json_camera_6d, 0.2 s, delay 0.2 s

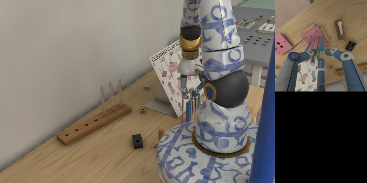R 194 7 1157, 6 87 48, -99 0 12, 23, tips 0 -20 146, 17 10 147, -17 10 147. Base. Camera 785, -5 -87 -48
{"arm": {"position": [0.194, 0.007, 1.157], "rotation": [-0.102, 0.486, -0.868, -0.993, 0.003, 0.118], "gripper": 0.023, "thumb": [0.000, -0.020, 0.146], "index": [0.017, 0.010, 0.147], "middle": [-0.017, 0.010, 0.147]}, "base": [0.000, 0.000, 0.000]}

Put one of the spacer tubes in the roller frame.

{"arm": {"position": [0.174, -0.038, 1.142], "rotation": [-0.129, 0.487, -0.864, -0.990, -0.011, 0.141], "gripper": 0.028, "thumb": [0.000, -0.022, 0.146], "index": [0.019, 0.011, 0.147], "middle": [-0.019, 0.011, 0.147]}, "base": [0.000, 0.000, 0.000]}
